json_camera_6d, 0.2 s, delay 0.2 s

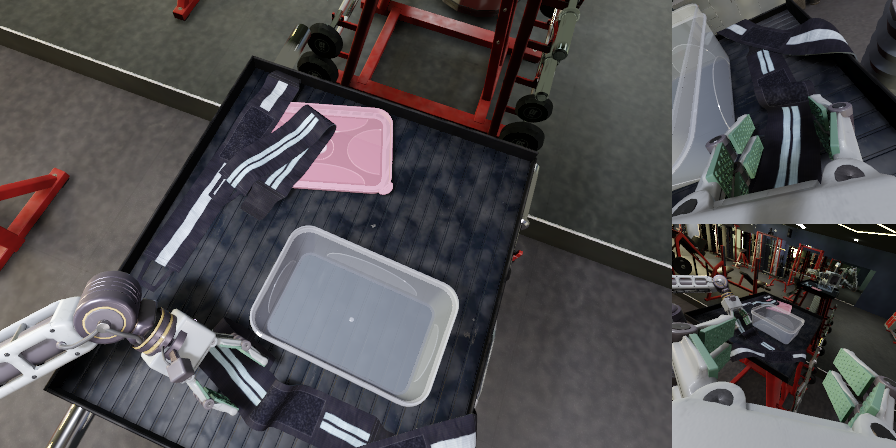R 64 552 233, -3 -78 63, 100 1 6, 112. L -155 247 672, 63 60 49, -50 80 -33, 70. Camera 1956, 2 -38 -93
{"right": {"position": [0.064, 0.552, 0.233], "rotation": [0.054, -0.632, -0.773, 0.998, 0.012, 0.060], "gripper": 0.112}, "left": {"position": [-0.155, 0.247, 0.672], "rotation": [0.593, 0.038, -0.804, -0.500, 0.800, -0.331], "gripper": 0.070}}

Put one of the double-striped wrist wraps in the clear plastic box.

{"right": {"position": [0.064, 0.551, 0.233], "rotation": [0.054, -0.631, -0.774, 0.998, 0.012, 0.060], "gripper": 0.112}, "left": {"position": [-0.156, 0.250, 0.681], "rotation": [0.597, 0.033, -0.801, -0.500, 0.796, -0.340], "gripper": 0.070}}
